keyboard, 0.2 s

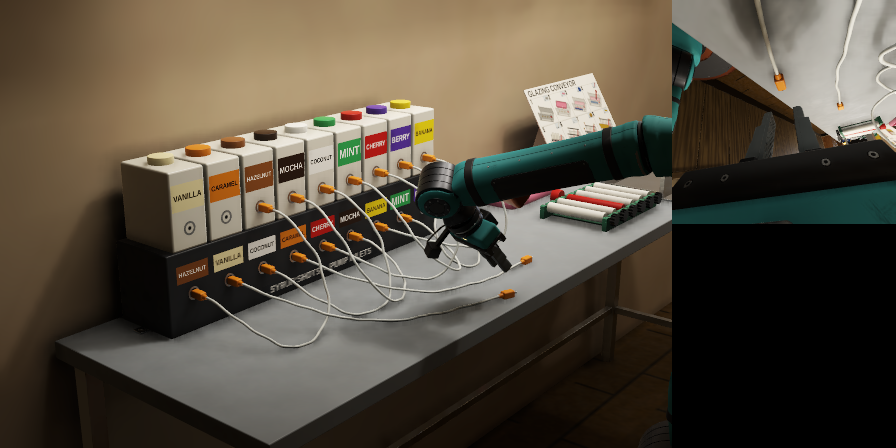R 311 620 1718, 57 76 33, -50 0 87, 25. Camera 700, 0 30 95, 100 2 0

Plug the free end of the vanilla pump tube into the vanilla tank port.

> d4 f18 w3
